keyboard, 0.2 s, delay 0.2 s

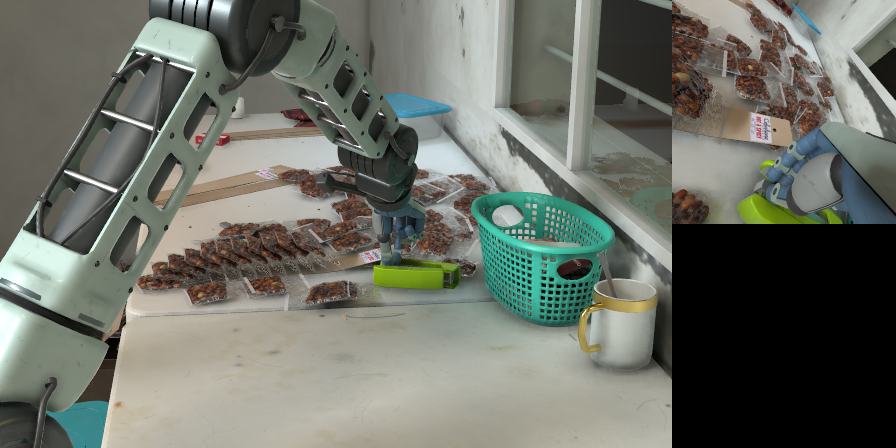R 74 527 1500, 0 100 1, 32 -1 95, 0, tips 13 33 104, 20 46 105, 5 46 105, -8 34 56, -18 33 50. Camera 562, 0 30 95, 100 0 0

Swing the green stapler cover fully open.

> s1 z23 thumb 0 -10 0 index 0 9 0 middle -1 10 0
